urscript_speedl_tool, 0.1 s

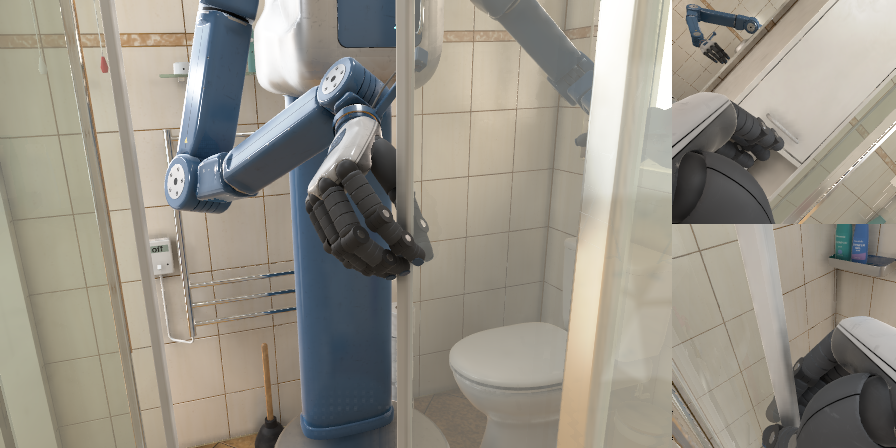R 81 184 536, 51 75 -43, -64 -1 -77, 4, tips 23 56 176, 29 80 178, 6 84 177, -17 78 173, -39 81 155. L 452 86 759, -86 5 -51, -49 20 85, 136, tips 21 15 175, 30 -148 177, 6 -149 178, -18 -150 173, -40 -147 146. Camera 1314, -1 27 96, 100 4 0

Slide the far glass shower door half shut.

speedl(in_tool([0.000, -0.001, 0.000, 0.00, 0.00, 0.00]), a=5) # right
rq_move(255) # right
set_thumb([-0.001, -0.141, 0.051]) # right
set_index([0.000, 0.080, 0.031]) # right
set_middle([0.000, 0.030, 0.020]) # right
set_ring([0.000, 0.010, 0.010]) # right
set_little([0.000, 0.000, 0.000]) # right
speedl(in_tool([0.000, 0.000, -0.001, 0.00, 0.00, 0.00]), a=5) # left
rq_move(0) # left
set_thumb([0.000, 0.000, 0.000]) # left
set_index([0.000, 0.000, 0.000]) # left
set_middle([0.000, 0.000, 0.000]) # left
set_ring([0.000, 0.000, 0.000]) # left
set_little([0.000, 0.000, 0.000]) # left
